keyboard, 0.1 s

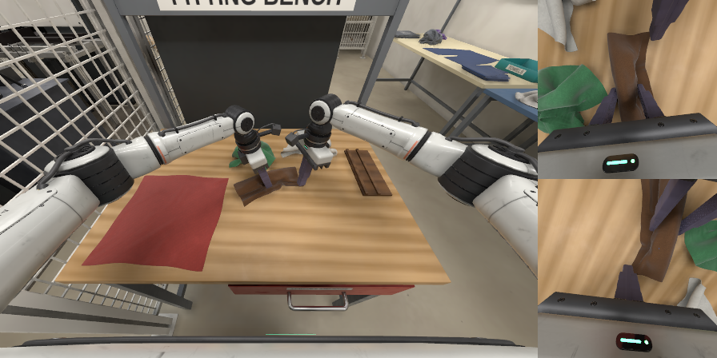R 113 471 402, -9 100 -3, -34 0 94, 0. L -12 491 432, 24 97 9, 33 0 -94, 48. Base. Head 0 49. Camera 1368, 0 75 66, 100 0 0

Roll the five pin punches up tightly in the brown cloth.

L> s1 z5
